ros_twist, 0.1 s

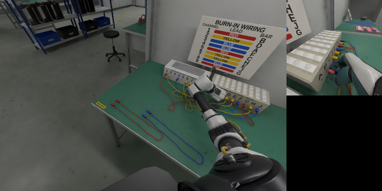R 372 -724 871, 31 -50 -81, -85 -53 0, 2, tips 16 35 124, 16 59 125, 7 45 63, -10 43 56, -22 42 51. Base. Head -25 44. Camera 87 -41 1435, 62 -30 -73, -42 -91 2

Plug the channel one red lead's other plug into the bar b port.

twist: {linear: {x: 0.007, y: -0.013, z: 0.006}, angular: {x: 0.00, y: 0.00, z: 0.00}}
gripper: {position: 0.000}
thumb: {thumb_x: 0.002, thumb_y: -0.007, thumb_z: 0.010}
index: {index_x: 0.000, index_y: 0.000, index_z: 0.000}
middle: {middle_x: 0.000, middle_y: 0.000, middle_z: 0.000}
ring: {ring_x: 0.001, ring_y: -0.002, ring_z: 0.011}
little: {little_x: -0.003, little_y: -0.010, little_z: 0.011}
cmd_vel: {linear: {x: 0.000, y: 0.000}, angular: {z: 0.00}}
head: {pan: 0.00, tilt: 0.00}
